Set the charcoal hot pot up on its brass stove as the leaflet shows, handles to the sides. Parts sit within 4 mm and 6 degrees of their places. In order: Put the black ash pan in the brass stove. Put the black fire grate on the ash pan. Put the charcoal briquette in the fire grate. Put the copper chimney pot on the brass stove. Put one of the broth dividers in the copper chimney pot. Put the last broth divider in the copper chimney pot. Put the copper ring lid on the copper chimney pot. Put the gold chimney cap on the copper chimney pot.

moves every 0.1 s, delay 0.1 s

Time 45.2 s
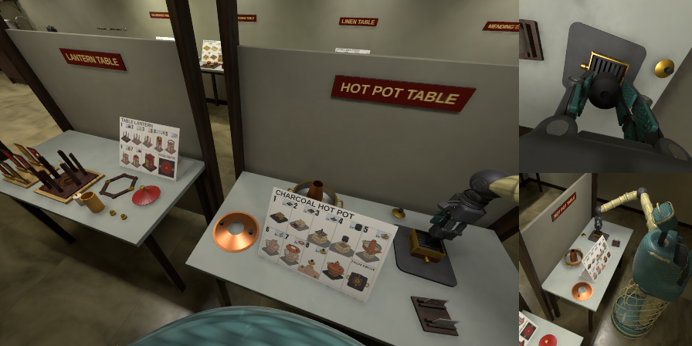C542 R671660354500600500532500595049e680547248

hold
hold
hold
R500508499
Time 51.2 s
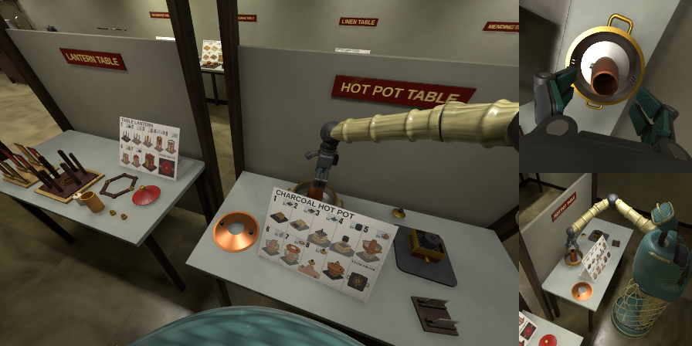C542 R569656413500600500530500595093e625541323

R498531500e499518506
R499533499e500522506
R500533499
R500531500
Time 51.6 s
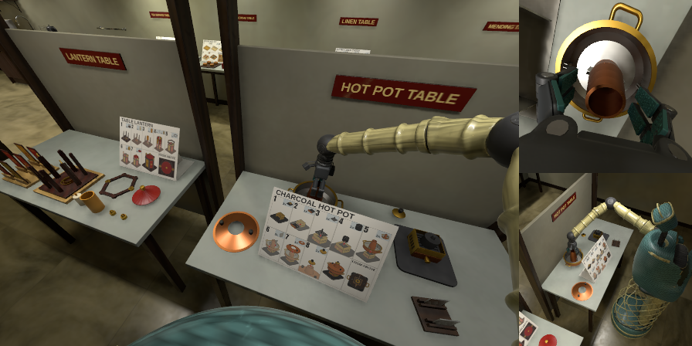C542 R569670413500600500530500595093e623550326

R499527500
R499521500
R500514500
R500508499
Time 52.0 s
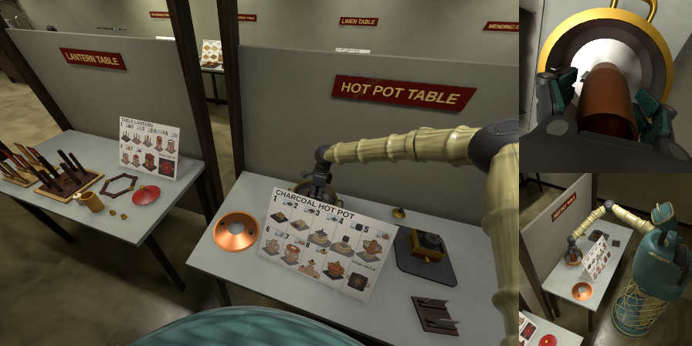C542 R569680413500600500530500595093e622555329

hold
hold
R500499500500500500469
hold
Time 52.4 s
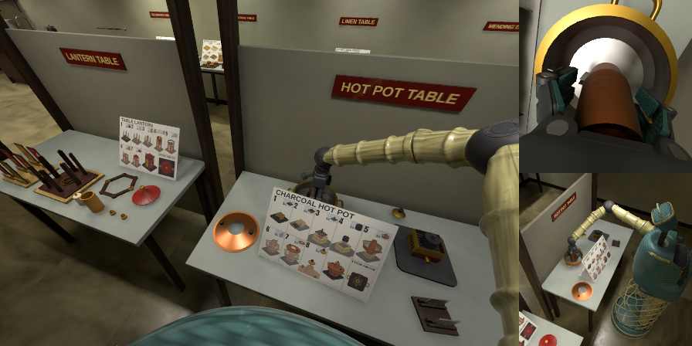C542 R569681413500600500530500595090e622555329

hold
hold
R499500500
hold
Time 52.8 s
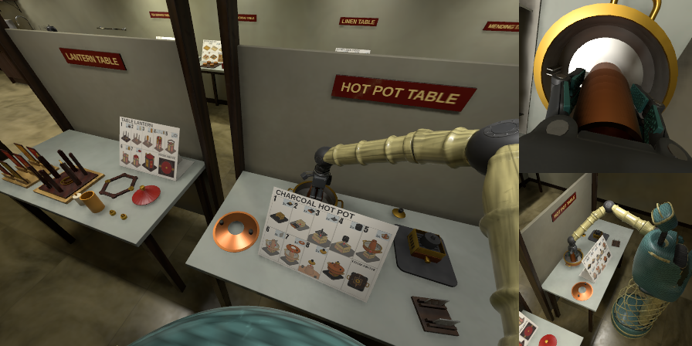C542 R569680413500600500530500595074e622555329

hold
hold
R501486499e507495495
R504473497
